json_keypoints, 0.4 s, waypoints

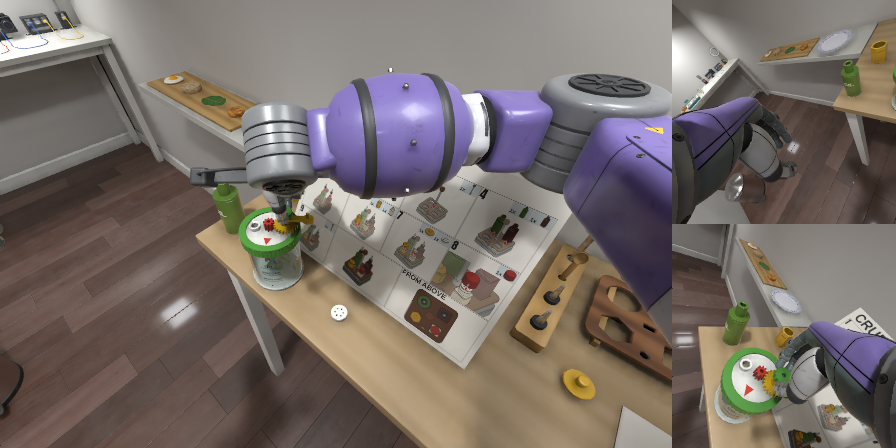R 480 -5 1069, 6 5 -100, 99 -13 5, 18, tips 13 32 123, 24 64 125, 6 66 125, -10 43 56. L 391 333 1153, 0 0 -100, -100 -8 0, 28, tips 15 -25 124, 24 -68 125, 6 -68 125, -10 -41 66. Base. Head -12 46. Camera 104 -16 1417, 68 -14 -72, -21 -98 0
{"right": {"points": [473.8, -11.4, 1188.1, 461.7, -2.5, 1067.6, 499.2, -7.4, 1069.4], "thumb": [12.8, 32.1, 123.2], "index": [24.3, 63.7, 124.5], "middle": [6.2, 66.4, 124.7], "ring": [-10.0, 42.5, 56.1]}, "left": {"points": [391.3, 332.9, 1273.4, 367.4, 330.9, 1153.3, 415.5, 335.0, 1153.4], "thumb": [15.0, -25.1, 124.1], "index": [24.1, -68.4, 125.5], "middle": [6.3, -68.4, 125.5], "ring": [-10.0, -40.5, 66.0]}, "base": [0.0, 0.0, 0.000], "head": [-0.209, 0.802]}

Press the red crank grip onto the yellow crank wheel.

{"right": {"points": [474.4, -9.8, 1183.2, 470.6, -1.3, 1063.0, 491.3, -10.9, 1063.9], "thumb": [19.7, 60.1, 111.2], "index": [21.7, 50.1, 119.9], "middle": [5.6, 52.0, 119.2], "ring": [-10.8, 43.3, 55.3]}, "left": {"points": [391.9, 332.7, 1273.3, 367.9, 330.7, 1153.2, 416.2, 334.8, 1153.3], "thumb": [15.0, -25.2, 124.2], "index": [24.9, -68.4, 125.4], "ring": [-10.0, -40.6, 66.1]}}
